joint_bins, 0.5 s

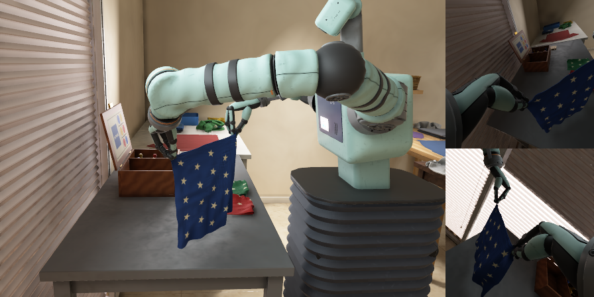R joints 104 29 -71 125 91 -122 154, 404 78 291, 20 20 -96, 97 7 22, 0, tips 13 37 104, 19 43 106, 3 35 104. L joints 102 73 -98 76 -46 69 126, 563 236 276, -31 -31 -90, -67 74 -3, 0, tips 12 -37 104, 18 -40 105, 4 -34 103. Torso joints 216. Base. Camera 520 1014 478, -9 -97 -24, -100 8 3

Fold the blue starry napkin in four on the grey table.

128 123 123 126 128 123 141 0 128 128 128 128 128 128 128 128 128 133 131 127 132 123 124 131 0 128 128 128 128 128 128 128 128 128 127 128 128 128
